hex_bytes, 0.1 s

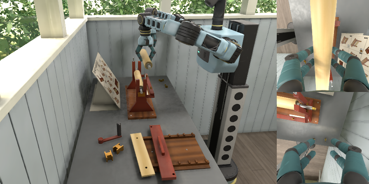R 88 384 1596, 0 100 0, -26 0 96, 39, tips 19 -28 130, 19 28 131, -19 28 131, -19 -28 131. L 41 380 1236, 1 100 -1, -100 1 -9, 36, tips 19 26 130, 19 -26 131, -19 -26 131, -19 26 131. Base. Camera 705, 0 44 90, 100 0 0

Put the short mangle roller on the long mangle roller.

800800800800800800A51800800800800800800800800800800800800729856832800800800D06800800800800800800800800800800800800800800800
